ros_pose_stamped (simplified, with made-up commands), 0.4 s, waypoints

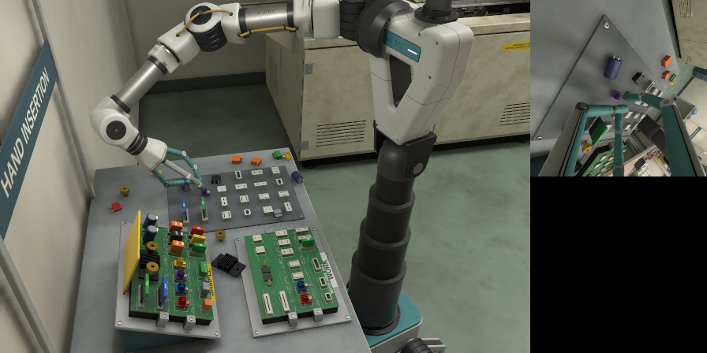R 459 -280 45, -63 12 -77, -76 14 64, 24, tips 0 15 189, 17 9 199, -17 10 199. Base. Camera 757 748 892, -35 -71 -61, -89 45 -1
pose: {position: {x: 0.4587, y: -0.2803, z: 0.0453}, orientation: {x: 0.603, y: -0.722, z: -0.262, w: 0.217}}
gripper: {position: 0.0236}
thumb: {thumb_x: 0.0000, thumb_y: 0.0152, thumb_z: 0.1894}
index: {index_x: 0.0171, index_y: 0.0095, index_z: 0.1992}
middle: {middle_x: -0.0173, middle_y: 0.0097, middle_z: 0.1994}
base: {forward: 0.0000, left: 0.0000, turn_left: 0.000}

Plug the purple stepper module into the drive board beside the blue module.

pose: {position: {x: 0.4581, y: -0.2801, z: 0.0436}, orientation: {x: 0.606, y: -0.720, z: -0.261, w: 0.217}}
gripper: {position: 0.0187}
thumb: {thumb_x: 0.0000, thumb_y: 0.0121, thumb_z: 0.1904}
index: {index_x: 0.0151, index_y: 0.0085, index_z: 0.1992}
middle: {middle_x: -0.0153, middle_y: 0.0087, middle_z: 0.1994}
